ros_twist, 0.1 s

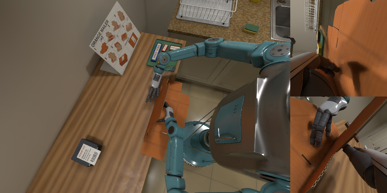R 525 -134 941, 20 17 -97, 0 98 17, 29, tips 53 105 74, 27 143 97, 4 153 102. L 434 -4 916, 63 -5 -78, 4 100 -4, 93, tips 15 7 124, 21 -101 125, 4 -100 125. Base. Camera 398 228 1762, 18 -34 -92, -94 -32 -7

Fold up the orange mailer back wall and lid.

right_twist: {linear: {x: -0.067, y: -0.004, z: -0.011}, angular: {x: -0.03, y: -0.46, z: -0.10}}
right_gripper: {position: 0.030}
right_thumb: {thumb_x: 0.000, thumb_y: 0.000, thumb_z: 0.000}
right_index: {index_x: 0.000, index_y: 0.000, index_z: 0.000}
right_middle: {middle_x: 0.000, middle_y: 0.000, middle_z: 0.000}
left_twist: {linear: {x: 0.000, y: 0.000, z: 0.000}, angular: {x: 0.00, y: 0.00, z: 0.00}}
left_gripper: {position: 0.078}
left_thumb: {thumb_x: 0.000, thumb_y: 0.000, thumb_z: 0.000}
left_index: {index_x: 0.000, index_y: 0.000, index_z: 0.000}
left_middle: {middle_x: 0.000, middle_y: 0.000, middle_z: 0.000}
cmd_vel: {linear: {x: 0.000, y: 0.000}, angular: {z: 0.00}}
